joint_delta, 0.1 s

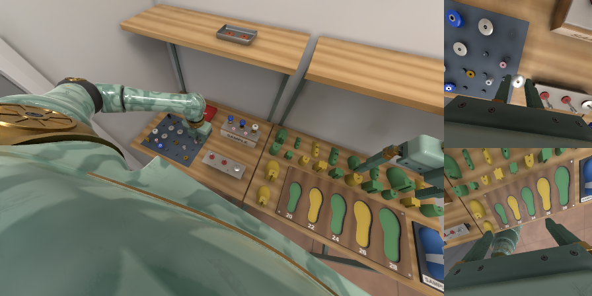R joints 97 55 -93 117 127 -108 96, 405 -242 292, 0 0 -100, 0 -100 0, 110. L joints 44 63 -71 110 86 -88 79, 361 326 69, 1 1 -100, 10 -99 -1, 29. Torso joints 436. Base. Head 32 59. Camera 94 36 632, 43 27 -86, 54 -84 0

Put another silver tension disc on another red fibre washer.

L524455483553511428613490 B500500500
